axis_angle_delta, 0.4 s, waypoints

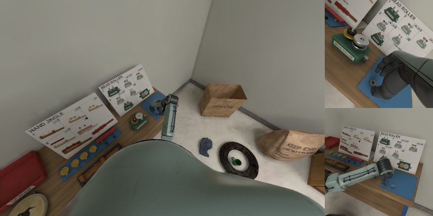R 598 -72 56, 0 0 -100, 74 67 0, 44, tips 20 24 149, 31 88 150, 8 88 150, -13 48 79. Camera 100 -15 841, 55 -12 -82, -21 -98 0

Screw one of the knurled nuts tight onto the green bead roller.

position: 0.0 0.0 -0.6; rotation: -0.63 -0.77 0.06 0.4; gripper: 4.2; thumb: 0.0 0.2 0.0; index: -0.1 -0.2 0.0; middle: 0.0 -0.2 0.0; ring: 0.0 0.0 0.0
